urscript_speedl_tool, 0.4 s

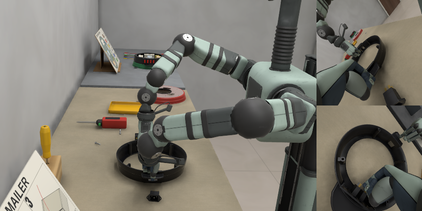R -10 580 1179, 1 88 47, -3 47 -88, 0, tips 17 37 68, 15 39 104, 5 37 62, -8 34 55. L 7 567 938, 0 100 9, 4 8 -100, 0, tips 18 -37 67, 14 -40 105, 5 -37 62, -9 -34 56. Base. Camera 611, 2 33 94, 100 -5 0

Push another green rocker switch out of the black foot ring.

speedl(in_tool([-0.001, 0.006, -0.004, 0.08, -0.05, -0.07]), a=5) # right
rq_move(255) # right
set_thumb([0.000, 0.000, 0.000]) # right
set_index([0.000, 0.000, 0.000]) # right
set_middle([0.000, 0.000, 0.000]) # right
set_ring([0.000, 0.000, 0.000]) # right
speedl(in_tool([0.001, 0.002, -0.028, -0.11, -0.01, -0.03]), a=5) # left
rq_move(255) # left
set_thumb([0.000, 0.000, 0.000]) # left
set_index([0.000, 0.000, 0.000]) # left
set_middle([0.000, 0.000, 0.000]) # left
set_ring([0.000, 0.000, 0.000]) # left
set_base([0.000, 0.000, 0.000])
